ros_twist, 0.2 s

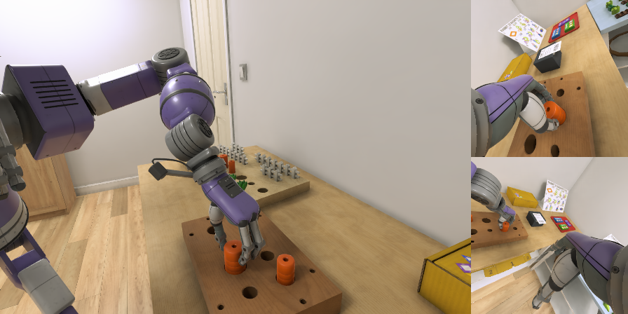R 355 16 282, 0 0 -100, 100 0 0, 96, tips 15 -12 123, 21 106 124, 4 106 125, -13 107 122. L 557 249 81, -2 1 -100, -100 7 2, 32, tips 15 -23 124, 24 -70 125, 6 -69 125, -10 -42 56. Base. Camera 781 -59 391, -53 78 -32, 84 55 -5

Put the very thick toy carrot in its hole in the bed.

right_twist: {linear: {x: 0.000, y: 0.000, z: 0.000}, angular: {x: 0.00, y: 0.00, z: 0.00}}
right_gripper: {position: 0.096}
right_thumb: {thumb_x: 0.000, thumb_y: 0.000, thumb_z: 0.000}
right_index: {index_x: 0.000, index_y: 0.000, index_z: 0.000}
right_middle: {middle_x: 0.000, middle_y: 0.000, middle_z: 0.000}
right_ring: {ring_x: 0.000, ring_y: 0.000, ring_z: 0.000}
left_twist: {linear: {x: 0.000, y: 0.000, z: 0.000}, angular: {x: 0.00, y: 0.00, z: 0.00}}
left_gripper: {position: 0.034}
left_thumb: {thumb_x: -0.003, thumb_y: 0.060, thumb_z: 0.011}
left_index: {index_x: 0.003, index_y: -0.031, index_z: 0.004}
left_middle: {middle_x: 0.000, middle_y: -0.038, middle_z: 0.009}
left_ring: {ring_x: 0.000, ring_y: 0.000, ring_z: 0.000}
cmd_vel: {linear: {x: 0.000, y: 0.000}, angular: {z: 0.00}}
